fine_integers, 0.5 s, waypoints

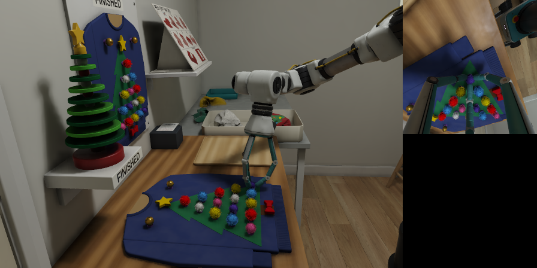R 467 -59 857, 13 22 -97, -50 86 13, 17, tips 0 -15 199, 13 8 199, -13 8 199. Base. Camera 466 717 1281, 17 -93 -32, -98 -16 -6
46730,-5870,85713,-7502,28452,2709,1726,0,-1473,19906,1287,842,19854,-1293,757,19885,0,0,0

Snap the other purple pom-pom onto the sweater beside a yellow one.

46730,-5870,83913,-7689,28472,2760,174,0,254,19246,-706,-373,19060,907,-543,18885,-2,64,1
